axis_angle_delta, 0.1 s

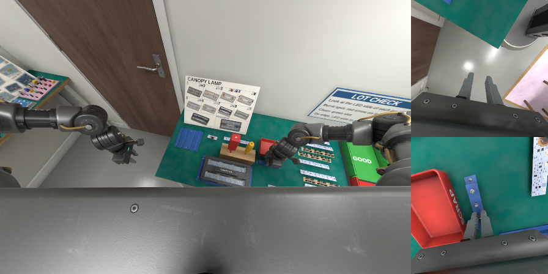R 362 -355 28, 0 0 -100, -97 25 0, 8. L 352 349 141, 0 0 -100, -100 -1 0, 27. Base. Camera 116 0 781, 48 0 -88, 0 -100 0

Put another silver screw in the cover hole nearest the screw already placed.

right position: 0.0 0.1 1.3; rotation: 0.03 -0.82 -0.58 0.1; gripper: 0.0
base: 0.0 0.0 0.0
